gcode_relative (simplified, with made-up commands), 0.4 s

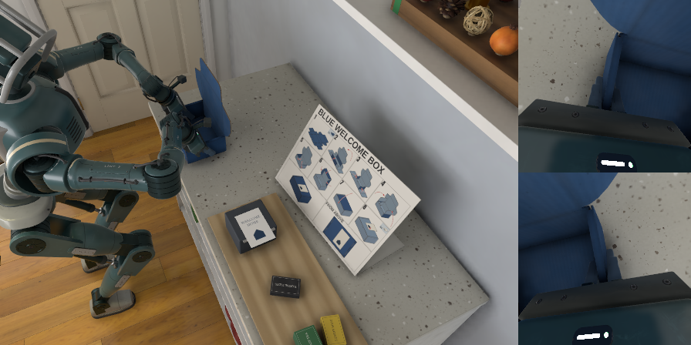R 515 -109 23, 54 2 -84, 4 -100 0, 9. L 507 101 23, 54 2 -84, 4 -100 0, 9. Base. Camera 267 -1087 1093, 26 59 -77, 91 -41 0

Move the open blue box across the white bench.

T1 G91 G1 X4.0 Y2.6 Z24.8 A-0.1 B0.5 C-0.1 S8.4
T2 G91 G1 X4.1 Y0.1 Z30.0 A0.1 B0.7 C0.1 S7.7
